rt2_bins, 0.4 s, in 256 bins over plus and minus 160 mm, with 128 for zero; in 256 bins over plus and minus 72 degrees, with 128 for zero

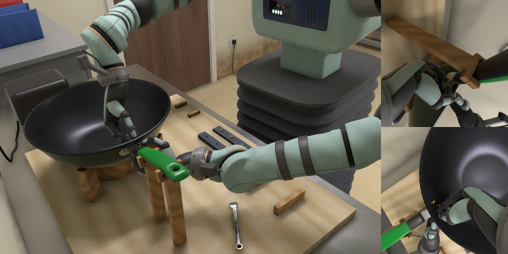R 579 -17 1017, 3 89 -46, 24 -46 -86, 0, tips 10 38 102, 18 44 104, 3 48 104. L 578 -3 1006, 32 -72 61, -50 42 76, 6, tips 15 -25 91, 18 -51 92, 6 -36 57. Base. Camera 831 484 1397, -52 -65 -56, -75 66 -7

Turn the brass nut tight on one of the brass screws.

0 128 128 128 128 128 128 255 128 128 128 128 128 128 128 128 128 129 128 127 124 169 117 235 127 128 128 126 128 128 128 128 131 128 128 128
